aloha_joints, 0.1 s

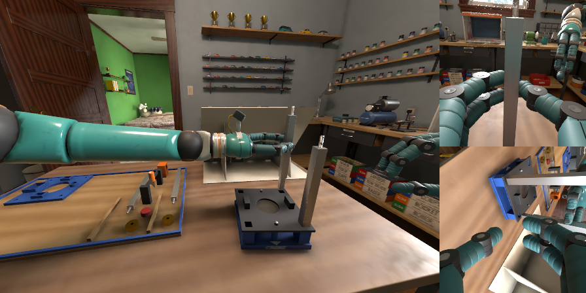R joints 57 65 -45 84 -53 65 107, 515 -187 159, 3 81 -59, 2 59 81, 22, tips 0 -20 146, 12 19 146, -12 19 146. L joints 58 46 -58 86 -3 22 155, 572 -5 184, 38 -93 0, -93 -38 0, 9, tips 0 12 144, 12 -14 146, -12 -14 146. Torso joints 470. Base. Head 19 17. Camera 196 31 286, 90 32 -30, 33 -94 0
[1.007, 0.804, -1.011, 1.501, -0.044, 0.379, 2.703, 0.07, 0.000, 0.012, 0.144, 0.012, -0.014, 0.146, -0.012, -0.014, 0.146, 1.000, 1.136, -0.785, 1.467, -0.921, 1.137, 1.862, 0.18, 0.000, -0.020, 0.146, 0.012, 0.019, 0.146, -0.012, 0.019, 0.146, 0.470, 0.000, 0.000, 0.000, 0.339, 0.301]

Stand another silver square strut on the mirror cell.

[0.983, 0.790, -0.994, 1.502, -0.049, 0.368, 2.677, 0.00, 0.000, -0.016, 0.128, 0.012, 0.011, 0.134, -0.012, 0.010, 0.133, 1.000, 1.136, -0.785, 1.468, -0.921, 1.137, 1.862, 0.17, 0.000, -0.021, 0.145, 0.012, 0.019, 0.146, -0.012, 0.019, 0.146, 0.470, 0.000, 0.000, 0.000, 0.338, 0.301]
